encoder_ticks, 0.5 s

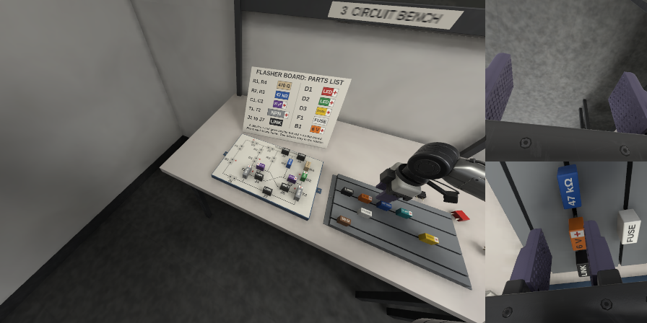R joints 87 111 -94 122 87 -84 -27, 256 -565 68, 0 0 -100, -62 79 0, 34. L joints 116 62 -100 86 101 -103 64, 525 452 264, 0 0 -100, 64 -77 0, 94. Torso joints 233. Base. Head -25 52. Camera 228 -32 556, 56 -26 -79, -42 -91 0
3042,3316,983,3437,3043,1089,1736,34,3369,2755,905,3023,3198,872,2771,94,233,0,0,2048,1764,2638

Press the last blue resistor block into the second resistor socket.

3035,3377,965,3446,3035,1108,1684,34,3369,2754,905,3023,3198,872,2771,94,233,0,0,2048,1764,2638
